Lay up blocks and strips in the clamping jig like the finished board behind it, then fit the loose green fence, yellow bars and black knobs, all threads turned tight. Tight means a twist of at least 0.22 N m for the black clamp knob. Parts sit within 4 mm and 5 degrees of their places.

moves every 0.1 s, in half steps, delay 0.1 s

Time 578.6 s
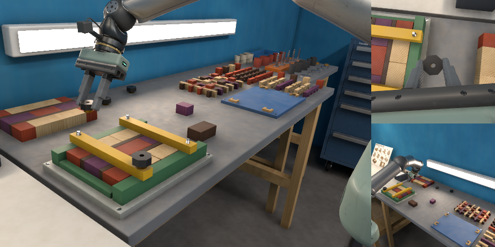C522 R448562415480584449407500536032e544482429

R505506427500458500500
R502510459500476500500
R502506483
hold
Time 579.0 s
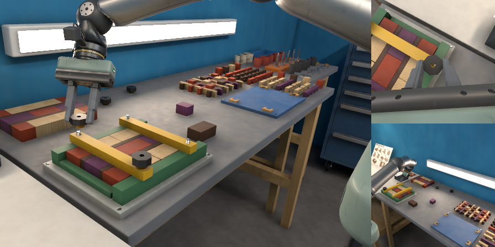C522 R449563398498584446400500503032e537487422

hold
hold
R497506501
R497510501499500497500
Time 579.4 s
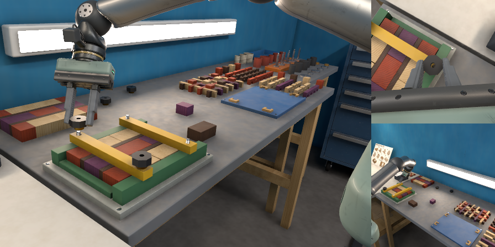C522 R450563398498584446400499503032e537487422

R497510501
R497506501
R500506500
R500508500500504500500
